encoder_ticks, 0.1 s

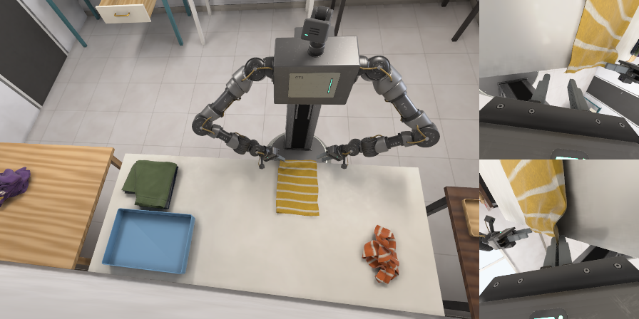R joints 50 51 -106 117 -16 -8 -52, 306 -121 826, -1 74 -67, 0 -67 -74, 3. L joints 51 46 -112 120 -14 -18 -49, 281 102 814, 0 -69 -72, 1 -72 69, 36. Torso joints 820. Base. Camera 979 -124 2270, -41 -15 -90, -10 99 -12
2614,2625,848,3381,1861,1955,1460,3,2632,2575,774,3414,1894,1839,1485,36,820,0,0,2048

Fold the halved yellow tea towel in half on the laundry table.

2612,2626,847,3383,1863,1951,1458,0,2623,2553,778,3397,1897,1833,1484,36,820,0,0,2048
